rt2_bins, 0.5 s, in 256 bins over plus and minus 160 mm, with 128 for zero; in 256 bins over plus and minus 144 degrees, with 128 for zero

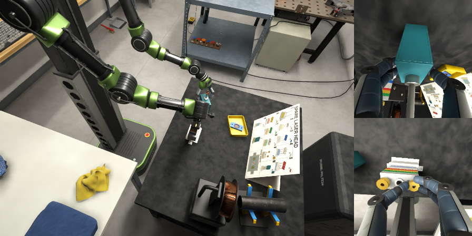R 606 -33 164, 1 -3 -100, 18 -98 3, 12, tips 0 -16 144, 12 9 144, -12 17 146. L 604 221 92, 25 -43 -87, 87 50 0, 43, tips 0 30 145, 12 -30 147, -12 -30 147. Base. Camera 664 -604 1054, -16 53 -83, 94 34 4

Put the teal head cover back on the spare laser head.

0 127 126 148 131 117 130 195 128 111 132 128 142 129 128 146 132 128 128 200 128 128 126 198 128 128 128 128 128 128 128 128 128 128 128 128
